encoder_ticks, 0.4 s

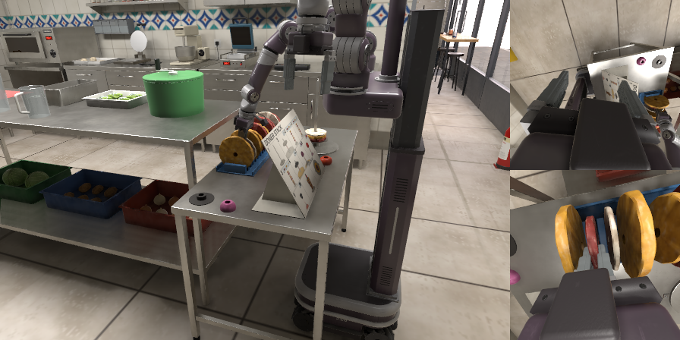R joints -27 54 40 59 -23 16 47, 506 16 823, 24 0 -97, 2 -100 0, 14. L joints 77 6 -10 133 0 45 -9, 127 479 1168, 2 10 -99, 93 -36 -2, 94. Torso joints 791. Base. Camera -49 1300 1328, 33 -85 -41, -94 -35 -3
1736,2659,2499,2720,1792,2234,2588,14,2928,2117,1931,3560,2050,2565,1947,94,791,0,0,2048

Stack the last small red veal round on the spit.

1731,2434,2475,2893,1896,2322,2487,0,2928,2117,1931,3560,2050,2565,1946,94,791,0,0,2048
